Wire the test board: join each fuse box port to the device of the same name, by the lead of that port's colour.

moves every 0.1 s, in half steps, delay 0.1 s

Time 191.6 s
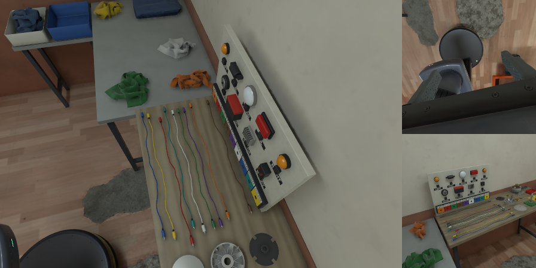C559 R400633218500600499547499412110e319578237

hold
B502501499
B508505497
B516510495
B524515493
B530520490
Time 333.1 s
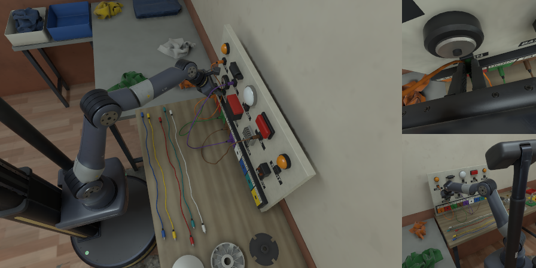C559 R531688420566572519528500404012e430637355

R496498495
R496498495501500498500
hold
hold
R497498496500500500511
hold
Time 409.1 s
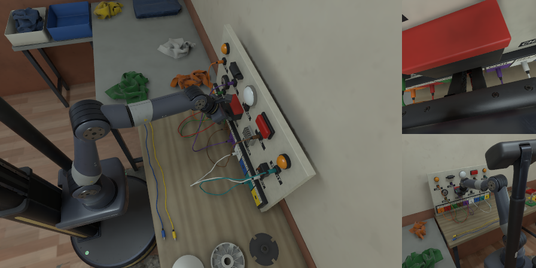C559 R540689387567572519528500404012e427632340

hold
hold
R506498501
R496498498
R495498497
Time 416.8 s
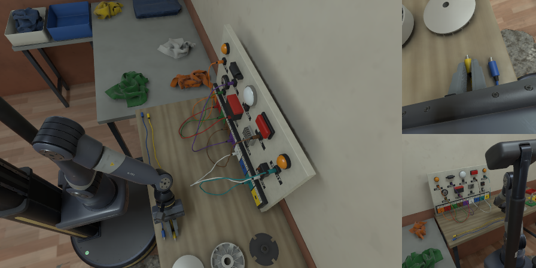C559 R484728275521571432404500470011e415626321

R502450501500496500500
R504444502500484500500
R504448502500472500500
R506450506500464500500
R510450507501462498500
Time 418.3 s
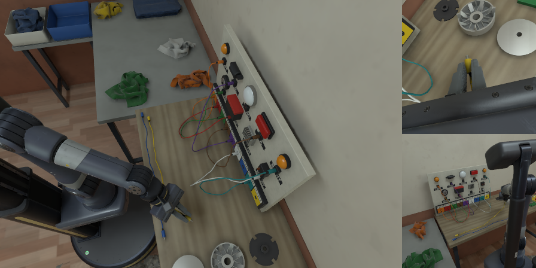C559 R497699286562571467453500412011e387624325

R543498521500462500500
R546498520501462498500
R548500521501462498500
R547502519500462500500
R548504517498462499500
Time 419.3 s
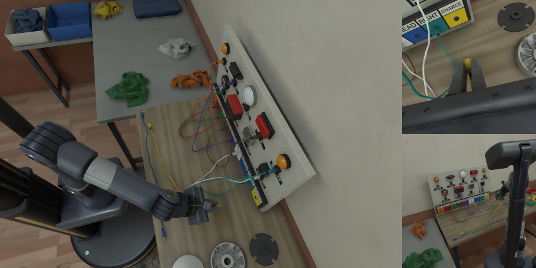C559 R524700297569571517523500403011e412626316

R596518529
R597518530
R580516525
R558510518
R531502510
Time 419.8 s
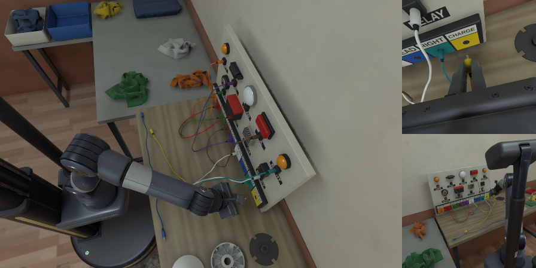C559 R548705304567571520528500404011e433633313

R510500503
hold
hold
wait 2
R496498500
hold
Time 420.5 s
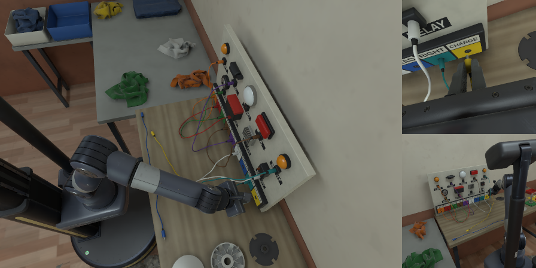C559 R552705305568571520528500404011e436635313

hold
hold
R503516499
R508532502
R511540504
R513532505501500498500
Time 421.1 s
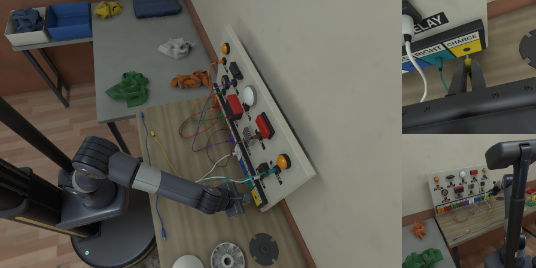C559 R553709305568571520528500404011e438636312

R515522506
R518510505
R518502505
R513500505
R511498504
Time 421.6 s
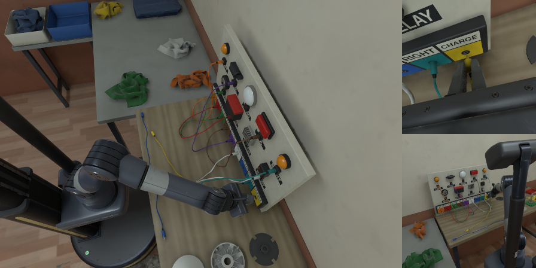C559 R557714306568570520528500404011e443639312

R511500504
R514500503
R518498505
R520498504
R522500505
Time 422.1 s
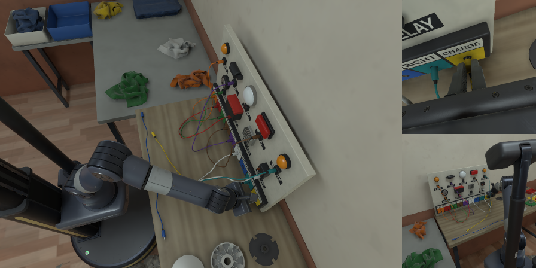C559 R560714307567571520528501404011e445640312

R520500504
hold
hold
R506500501
R496500498
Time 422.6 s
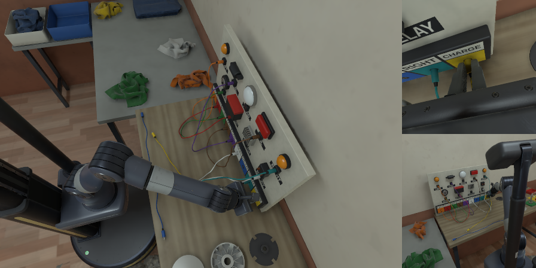C559 R560714308567572520528501404011e446641312

R495500497
hold
hold
R496498500500500500512
hold
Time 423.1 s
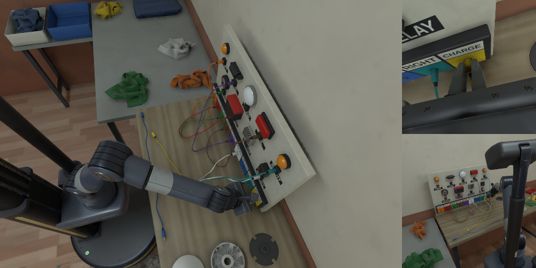C559 R560714308568570520528500404011e445640312

R496498498
hold
hold
hold
R478488495
R457474488
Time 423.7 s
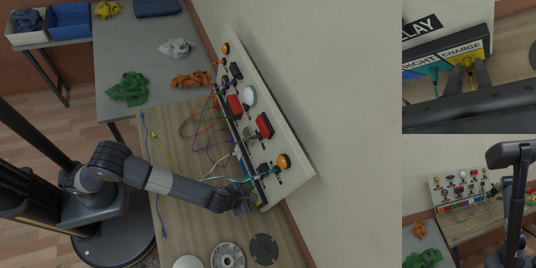C559 R560714307568570520528500404023e445640312

R434464480
R416462475
R403462470
R401466469500498500500
R403470470500492500500
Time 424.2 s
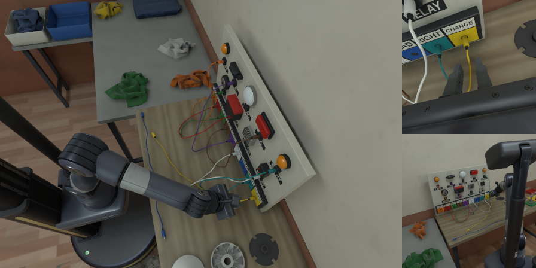C559 R541706302569570520528500404023e428631313

R405472473499484502500
R410474476499474502500
R414476483500466500500
R414480494500464500500
R413482509500462500500
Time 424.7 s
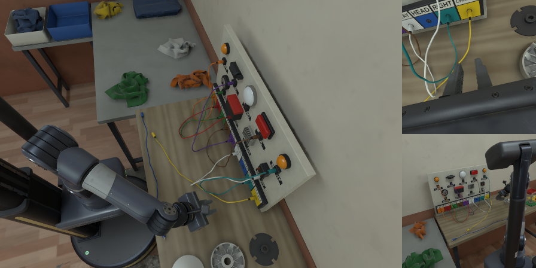C559 R516699295564570532544500410023e411626314

R418486528500460500500
R424492543500460500500
R436496559499462502500
R444500570499462502500
R451504578500462500500
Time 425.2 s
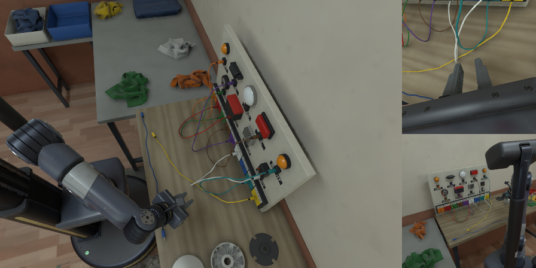C559 R495696304549570551572500431023e402624318

R454506580500462500500
R457506579500462500500
R459506580500462500500
R459506580502462501500
R458504577502462501500
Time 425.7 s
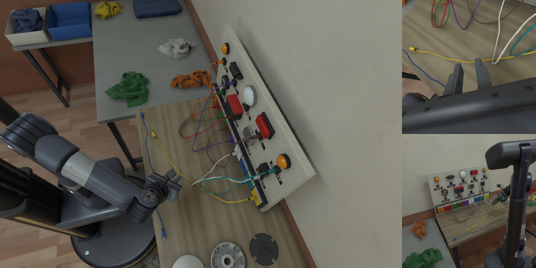C559 R483698326529571565592499460023e397624321

R457506579500462500500
R457506579500464500500
R457506579500464500500
R457506579500462500500
R460504578500462500500
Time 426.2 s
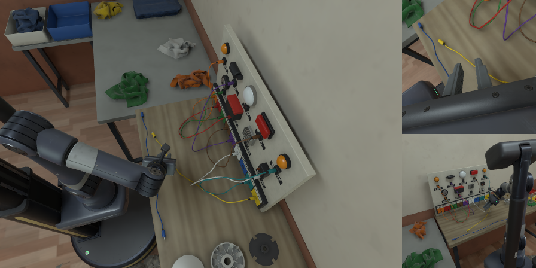C559 R472699347504571571600500494023e395624323

R460506578502464501500
R457506579502464501500
R457508579500464500500
R460514578500462500500
R461522576502464501500
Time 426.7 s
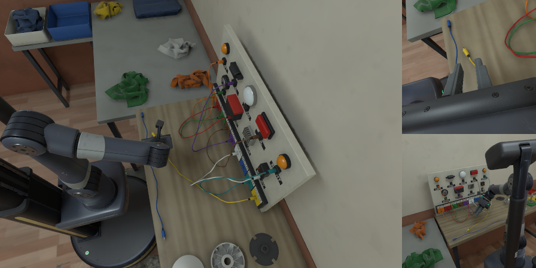C559 R462701367482571568597500525023e397624323

R464538569502466501500
R468552558500470500500
R480558537500482500500
R490552518
R497530505
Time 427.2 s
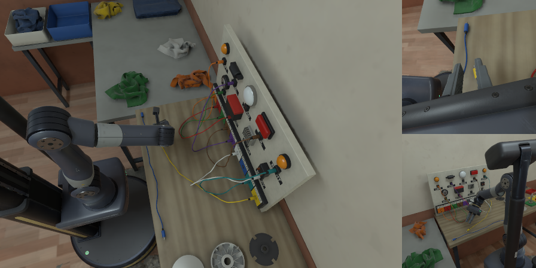C559 R452712385462571559584500554023e408625328

hold
hold
hold
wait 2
R503500499
hold
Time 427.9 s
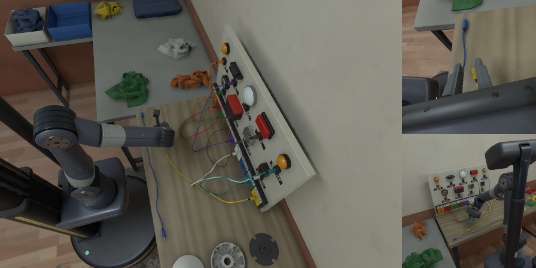C559 R451716386462571559584500554023e410625329

hold
hold
R503522495
R506542494500498500500
R506546497
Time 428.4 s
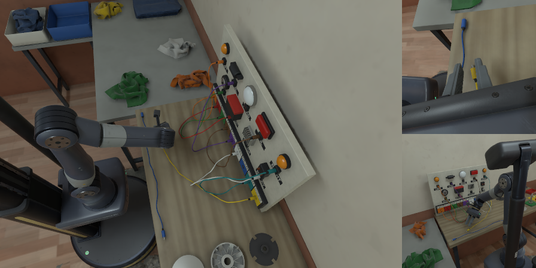C559 R452718386462571559584500554023e411626329

R504540497
R499532497
R499524497
R500514500
R500504500
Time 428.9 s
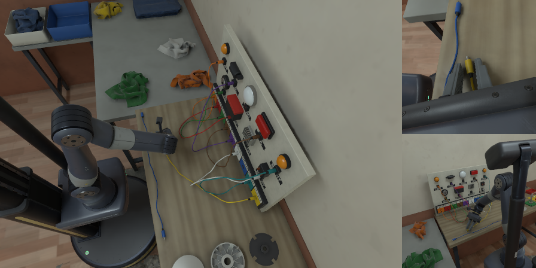C559 R453728385461571559584500555023e419628332

hold
R498500499500500500477
hold
hold
hold
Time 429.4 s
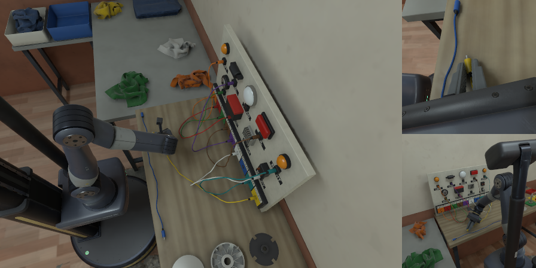C559 R453729386461571559584500555012e419628332

hold
hold
R501474498
R502450496500504500500
R505436491500516500500
R509432484500530500500
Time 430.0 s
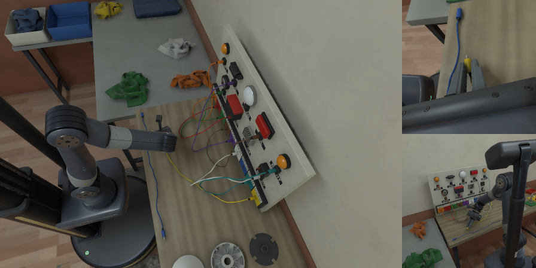C559 R453722385463571560585500553011e416627330

R514432478500536500500
R518436476500536500500
R522440469502538501500
R526446462502538501500
R530452457500538500500
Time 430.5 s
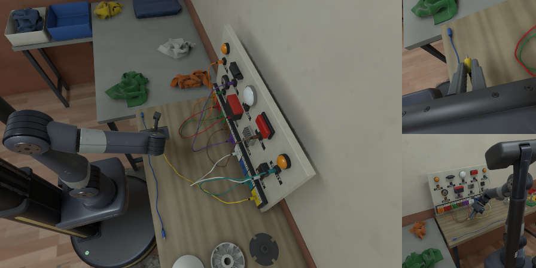C559 R458705378485570569598500521011e396624324

R534458455498538499500
R536466451500536500500
R537468449500536500500
R538468448500538500500
R538470448500538500500
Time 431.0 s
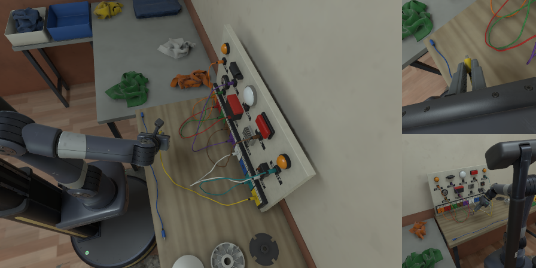C559 R467695366510571570599500486011e384624323

R538472448500538500500
R538470448500538500500
R537470449500536500500
R538472450498538499500
R543472450498538499500
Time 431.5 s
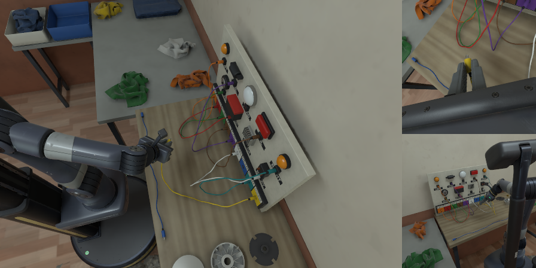C559 R477687352534570563588500452011e377625325

R547474455500538500500
R555476462500538500500
R558478468500538500500
R563482477500538500500
R565486485500538500500
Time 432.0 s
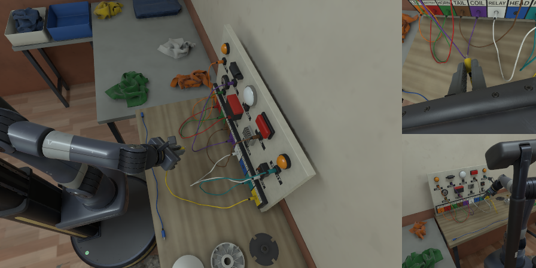C559 R491680341553571547566500425011e378625325

R566492495500538500500
R569496503500538500500
R569498510500538500500
R571500516500536500500
R581504523500524500500
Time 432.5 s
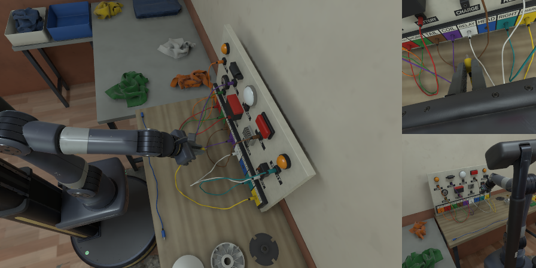C559 R510678341566571525536500407011e387624323

R594506528
R603506529
R600504529501502498500
R581504523
R557502517
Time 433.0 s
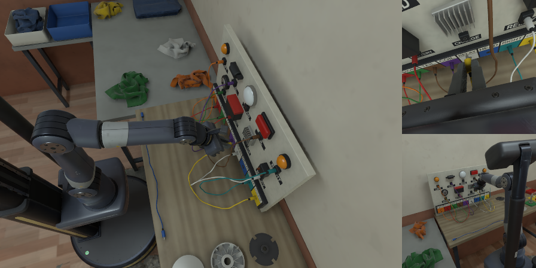C559 R536680349568571519528500404011e411626325

R529500509
R508498502
hold
hold
hold
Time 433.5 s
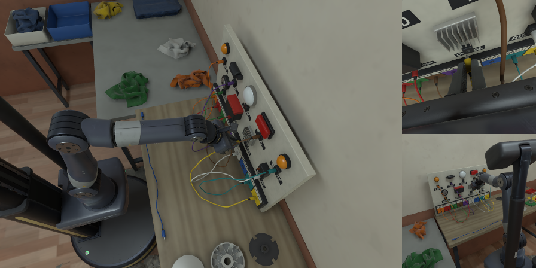C559 R541680350568570520528500404011e419628327

hold
hold
R496500498
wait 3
R504516500
R509532500501500498500
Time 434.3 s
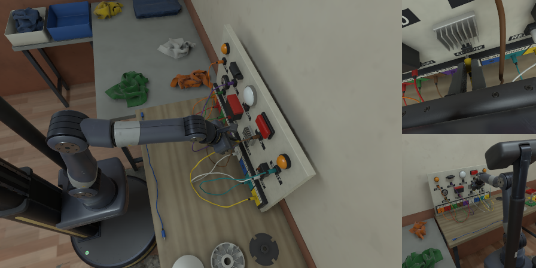C559 R541680350568570520528500404011e419627327

R512538502
R511532504501500498500
R513522505501500498500
R516512504
R516502504
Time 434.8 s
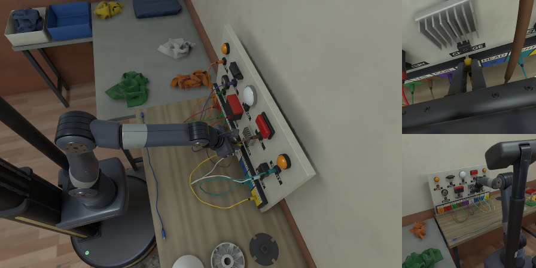C559 R545689351569569520528500404011e423629328

R516500504
R514498503
R512498502
R516498504
R520498504
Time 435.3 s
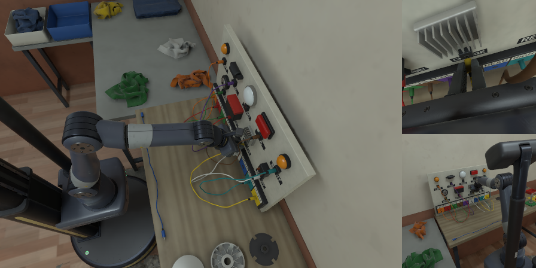C559 R548689352569570520528500404012e427630328

R522500505
R527500505
hold
hold
hold
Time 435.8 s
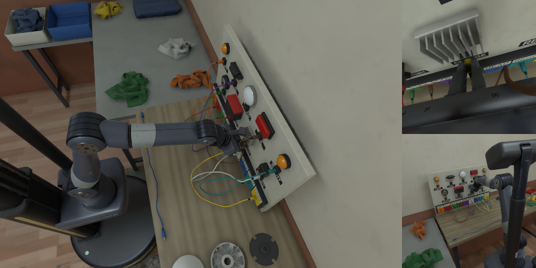C559 R550689353568571520528500404012e429631329

hold
hold
hold
R507500499
R497500496
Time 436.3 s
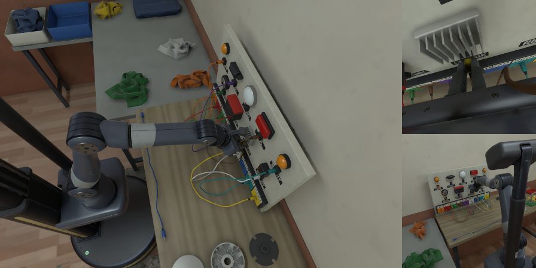C559 R550689353568571520528500404011e429631329

R495500497
hold
hold
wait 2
R496500495500500500512
hold
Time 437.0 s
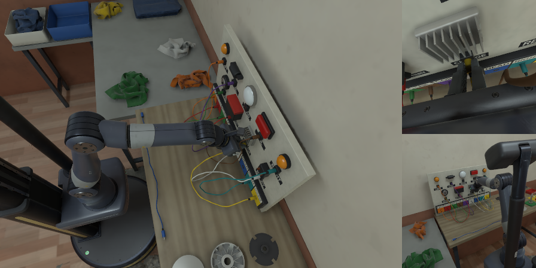C559 R550689353570569520528500404012e428631329

hold
R498498499
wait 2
R479488493
R455478487
R427472479
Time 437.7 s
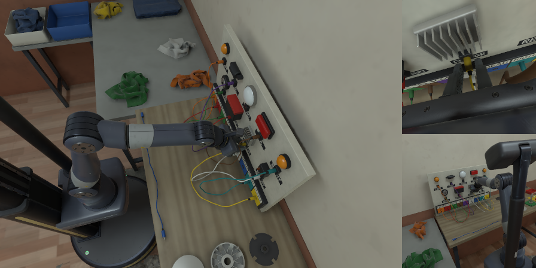C559 R548688352569569520528500404023e426630328

R411474472
R399478468
R398484470
R404490471499506502500
R409494471499516502500
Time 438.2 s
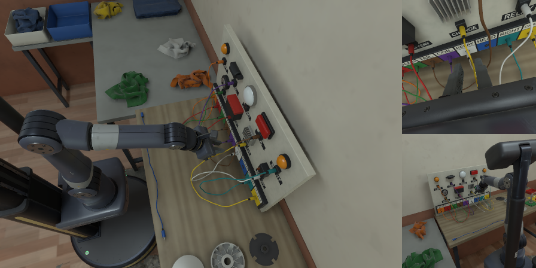C559 R527683346570569520528500404023e402624324

R420496475499526502500
R427496476501532503500
R433498473501536503500
R435502465499538502500
R439506458499538502500
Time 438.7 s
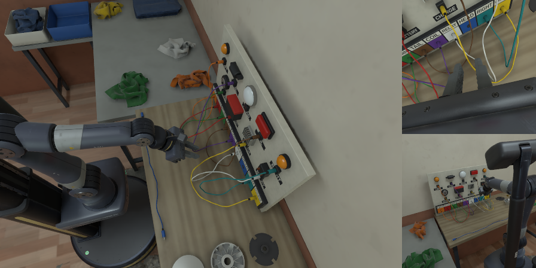C559 R503681338572569503504500400023e380625320

R443508453500538500500
R451512448500538500500
R458516443501538503500
R465518438501536503500
R472522435499538502500
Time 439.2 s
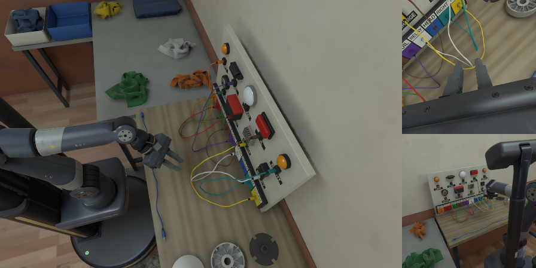C559 R489684327570569481473500404023e369628316

R477524433500538500500
R482526433500538500500
R483526431499536502500
R484526432499536502500
R484526432502538501500
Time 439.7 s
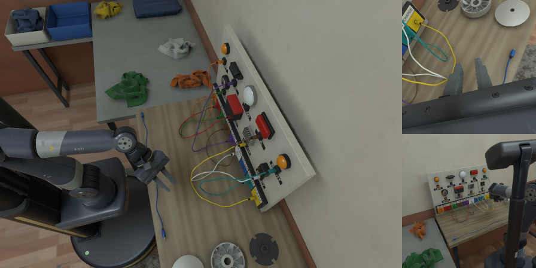C559 R482691308557570457439500421023e369627318

R484526432502538501500
R484530432499536502500
R484532434499536502500
R484536437500538500500
R486542442500536500500
